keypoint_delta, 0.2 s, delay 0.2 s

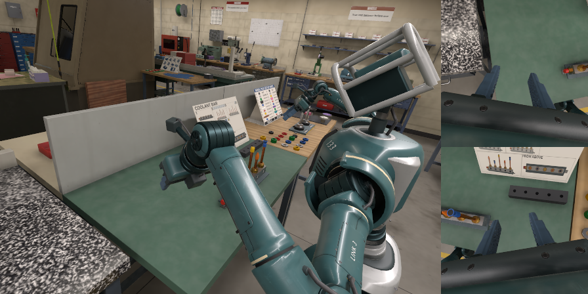R 369 322 1156, -60 79 14, 22 -1 98, 50. L -75 319 477, -37 78 50, 80 0 60, 50. Base. Camera 586, 4 42 91, 99 -10 0

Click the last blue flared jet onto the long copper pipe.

R500500500 L499501499500500499500499499 B500500500
